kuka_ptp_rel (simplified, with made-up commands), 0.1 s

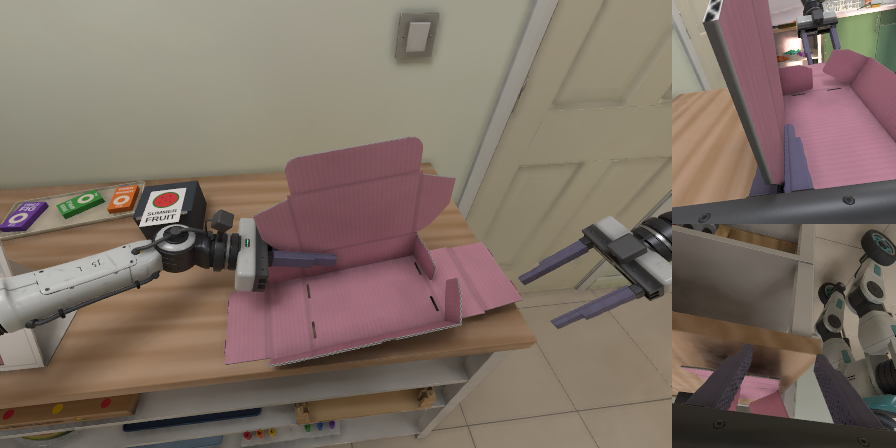R joints 66 53 -76 50 125 -95 -113, 474 -333 30, -21 70 -69, -96 -29 0, 78. L joints 47 51 -71 94 -39 31 -88, 507 58 59, 27 -91 -31, -96 -28 -1, 3. Torso joints 393. Base. Head 6 45. Camera 151 8 504, 71 7 -70, 10 -99 0

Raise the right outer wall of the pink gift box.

R: PTP_REL {A1 -0.16, A2 -0.12, A3 0.08, A4 -0.22, A5 0.13, A6 -0.03, A7 -0.21}
R: GRIP(107.3)
L: PTP_REL {A1 -0.09, A2 0.01, A3 0.11, A4 0.06, A5 0.12, A6 -0.04, A7 -0.12}
L: GRIP(0.2)
